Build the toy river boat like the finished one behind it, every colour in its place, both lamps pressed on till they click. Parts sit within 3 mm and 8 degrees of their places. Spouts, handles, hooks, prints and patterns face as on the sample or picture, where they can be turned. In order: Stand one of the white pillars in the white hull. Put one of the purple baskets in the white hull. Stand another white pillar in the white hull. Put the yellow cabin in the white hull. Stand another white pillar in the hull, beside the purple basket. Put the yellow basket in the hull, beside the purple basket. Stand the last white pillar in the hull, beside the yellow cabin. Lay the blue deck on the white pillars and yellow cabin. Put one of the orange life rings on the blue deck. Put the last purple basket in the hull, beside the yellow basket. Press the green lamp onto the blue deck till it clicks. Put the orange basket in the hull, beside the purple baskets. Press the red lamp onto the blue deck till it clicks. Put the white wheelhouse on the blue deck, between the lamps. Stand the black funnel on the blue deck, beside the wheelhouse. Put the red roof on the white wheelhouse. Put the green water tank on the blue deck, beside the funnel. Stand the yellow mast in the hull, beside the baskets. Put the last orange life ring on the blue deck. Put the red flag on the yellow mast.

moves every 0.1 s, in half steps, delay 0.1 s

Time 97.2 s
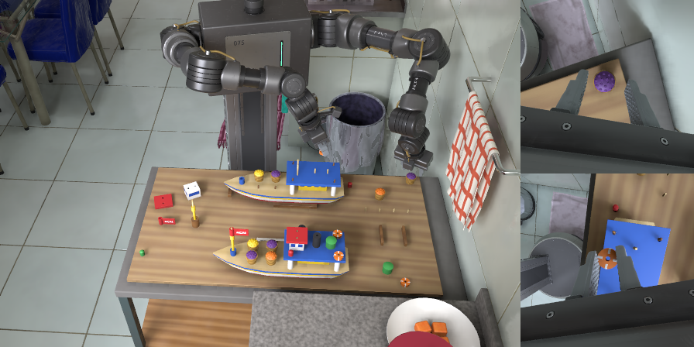C544 R550788574538592510530498405023e463707566 L623814580522592532583499444048e622715605

R522542496
R506526498
hold
R498500500500498500500
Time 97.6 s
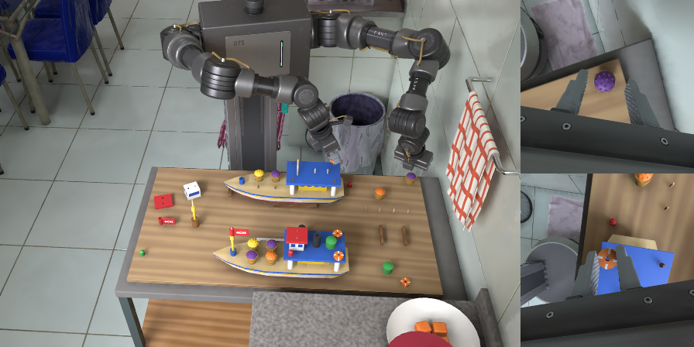C544 R557795573538592510531498405023e470714567 L623814579522592532583500444048e622715605

hold
hold
hold
R500504500 L500512500500502500500
R500508500498496498500 L500526502e495510492
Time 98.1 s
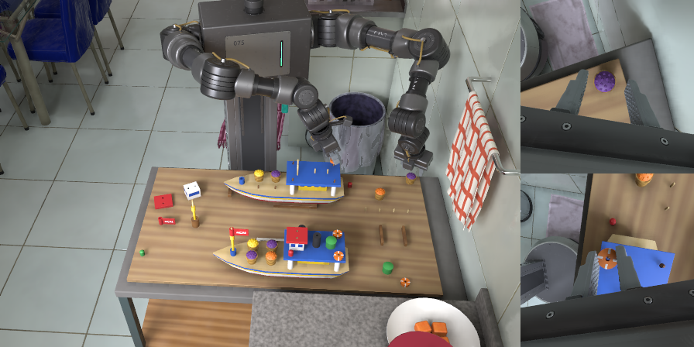C544 R557795573538592511531498405023e470714567 L623814579522592532583500444048e622716605

R500510500 L500538502
R500510500 L500538500
R500508500 L498530500
R500508500 L500520500500502500460
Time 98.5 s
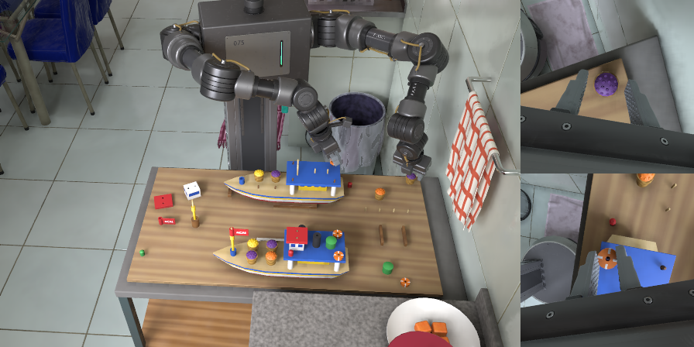C544 R557797573538592511533497406023e470715567 L623821580523592532582500443048e621720603

R500508500 L500510500500502500460
R498512500 L500504500500500500460
R500510500 L498500500500500500460
R500506500 L498500500500500500490
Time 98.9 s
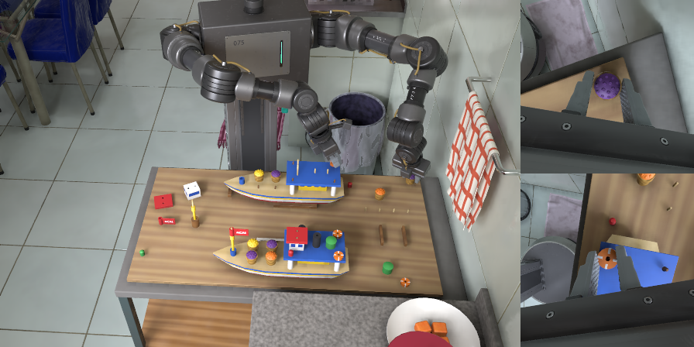C544 R557799573538592510533497406023e471716567 L623823580523592532582500443032e621721603

R500502500 L498500500500500500490
L500500500500500500490
hold
hold
hold
